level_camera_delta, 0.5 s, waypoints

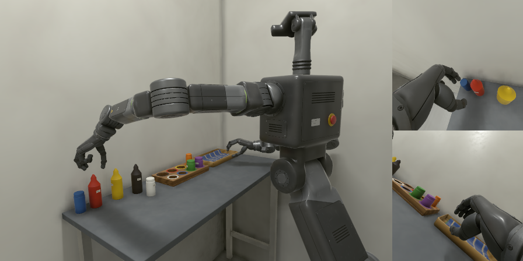R 199 355 1387, -75 64 18, -62 -77 13, 31, tips 15 24 124, 21 70 125, 4 70 125, -12 71 122, -28 73 109. L -394 262 872, -1 98 20, 100 0 2, 50, tips 15 -14 124, 23 -79 126, 6 -79 126, -10 -40 66, -21 -39 60. Base. Camera 448, 0 16 99, 100 3 0

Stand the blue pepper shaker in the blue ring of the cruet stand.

R499500500500500500499t500500500i500500500m500501500r500500500l500500500 L431552497502489499501t500500500i500500500m500501500l500500500 B500500500
